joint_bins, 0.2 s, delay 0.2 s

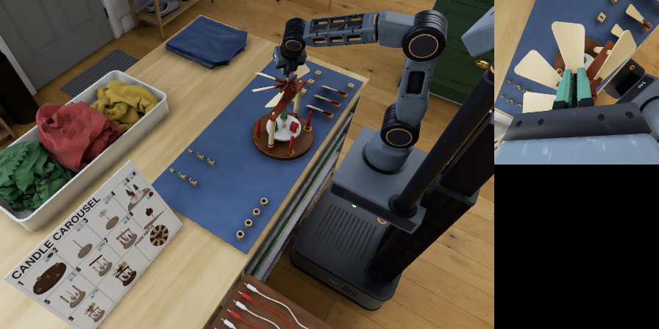R joints -11 3 107 -23 62 66, 479 19 319, 24 -30 -92, -72 -70 4, 7. Torso joints 474. Base. Camera 66 910 1083, 32 -50 -81, -84 -54 0

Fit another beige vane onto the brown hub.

120 123 139 105 120 148 0 128 128 128 128
